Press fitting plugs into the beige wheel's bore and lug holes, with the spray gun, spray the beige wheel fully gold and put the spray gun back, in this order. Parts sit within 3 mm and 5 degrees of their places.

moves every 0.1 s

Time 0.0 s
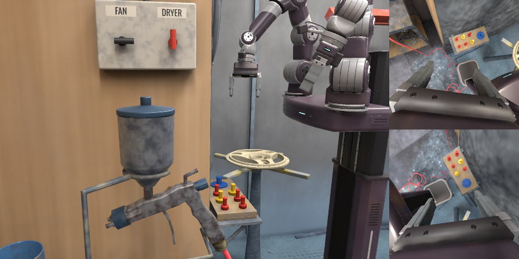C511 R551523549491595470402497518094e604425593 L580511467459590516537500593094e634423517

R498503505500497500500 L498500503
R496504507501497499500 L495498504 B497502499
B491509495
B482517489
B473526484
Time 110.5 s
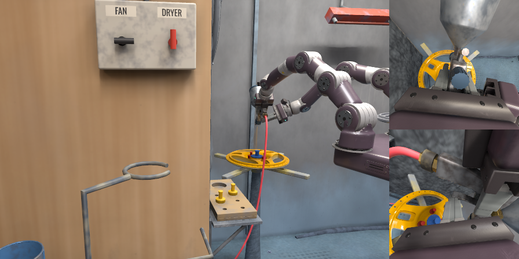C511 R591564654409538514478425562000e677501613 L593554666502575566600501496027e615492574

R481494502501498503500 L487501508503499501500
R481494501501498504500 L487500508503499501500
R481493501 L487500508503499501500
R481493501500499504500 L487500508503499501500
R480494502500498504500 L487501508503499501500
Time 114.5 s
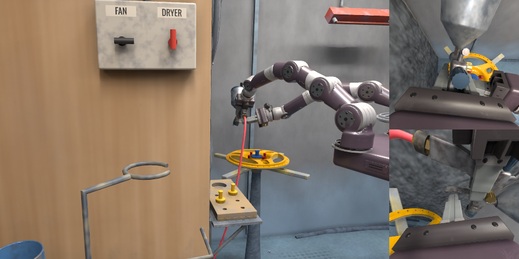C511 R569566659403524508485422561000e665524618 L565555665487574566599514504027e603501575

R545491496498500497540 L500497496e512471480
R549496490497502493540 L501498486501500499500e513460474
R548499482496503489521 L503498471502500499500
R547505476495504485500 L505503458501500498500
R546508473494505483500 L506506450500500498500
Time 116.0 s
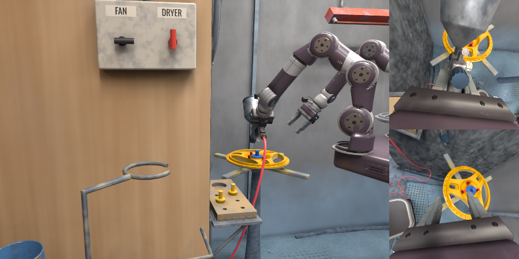C511 R626570628433573513464453581060e692478595 L574565591496571570600504502027e613478533

Re517489480 L508505454501501497500e517480469
L506503466
L504502478501500498500
L502500490
hold
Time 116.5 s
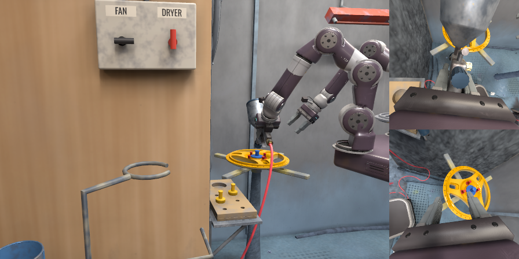C511 R626570628433573513464453581060e692478595 L576567576498571571600501502027e613475526

hold
hold
hold
hold
hold
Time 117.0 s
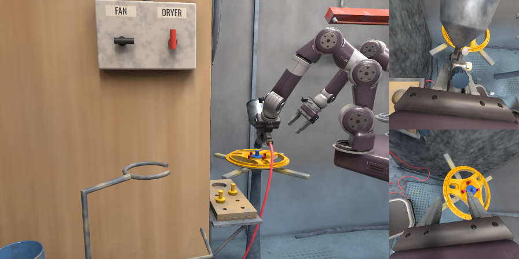C511 R626570628433573513464453581060e692478595 L576567577498571571600501502027e612475526

B500500501
B499501507
B498503518
B498505529
B497507539
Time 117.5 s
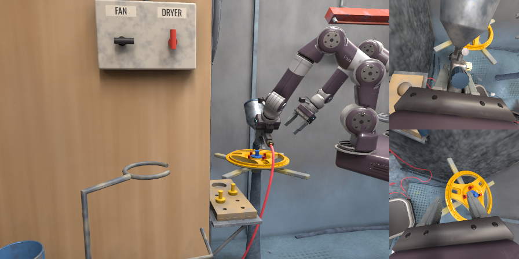C511 R620570622432573509459453578060e689478594 L573567569494571570600501508027e612475522

B496509548
R498499503 B495510556
B494511564
B493512571
B493513576
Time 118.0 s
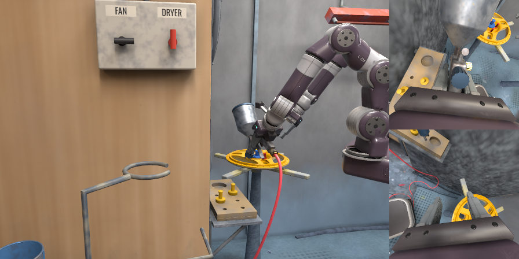C511 R594571599433574493442454567060e673478587 L561569535479571567595500530027e613474500

B493514579
R513494503 B492514581
R514496503 B491514582
R508500504 L507494504500500501500 B491514582
B492513580
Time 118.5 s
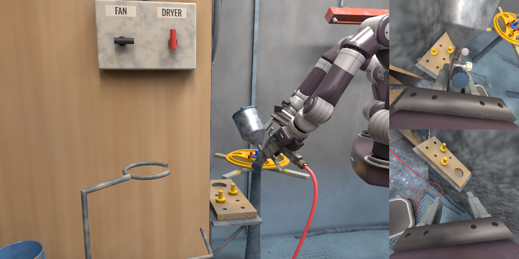C511 R579569561437573473426453547060e657476572 L565566490459571557582501557027e627472473

B493512576
B494512570
B495511564
L502496502 B495510557
B495509549
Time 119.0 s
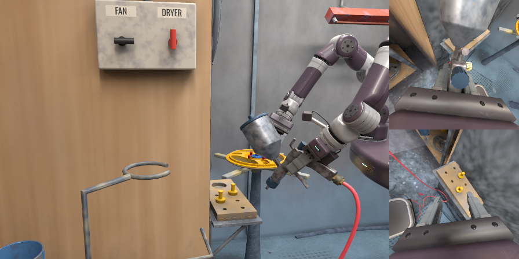C511 R569570527446574460416453528060e644476557 L572567455447571546566500575027e639472453

B497506540
B498504529
B499502518
B499501508
hold
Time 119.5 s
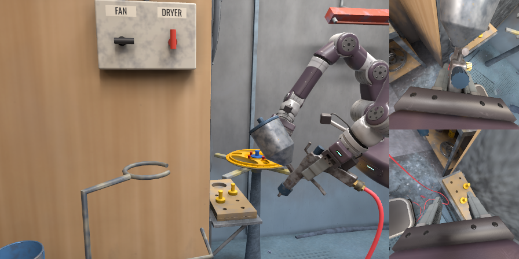C511 R568570517449573455414453522060e641476551 L577567445443571542560501580027e647472448

R500502502
hold
hold
hold
hold
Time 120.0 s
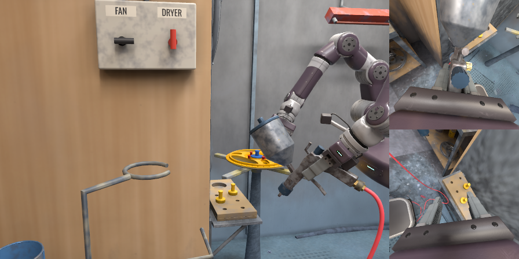C511 R568570517449573455414453522060e642476551 L578567445443571542560501580027e647472448

R501501502 L502498502
hold
hold
hold
L497498503
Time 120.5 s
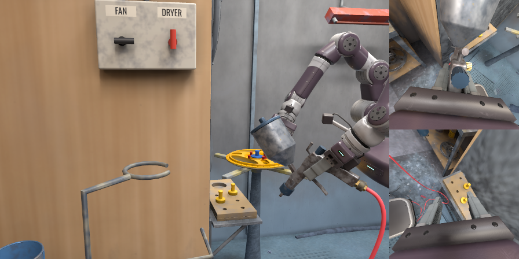C511 R569570517449573455414453522060e642476551 L578567445443571542560501580027e648471448

R498502503 L495497500501499501500
L491496495501497503500
L483494486501494506500e484506477
L475492477502491508500
L468490468502489510500
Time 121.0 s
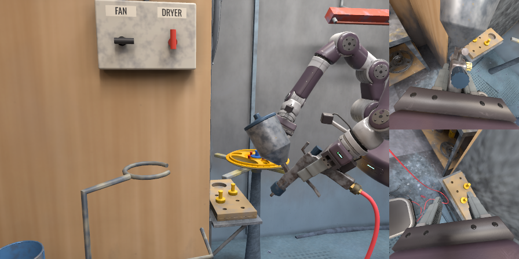C511 R569570517449573455414453522060e642475551 L570565437434565538552503585027e644472445

R498502502 L464490464502487511500
L463488462502486512500
L463488462502486512500
L463487461502486512500
L463487461502486512500
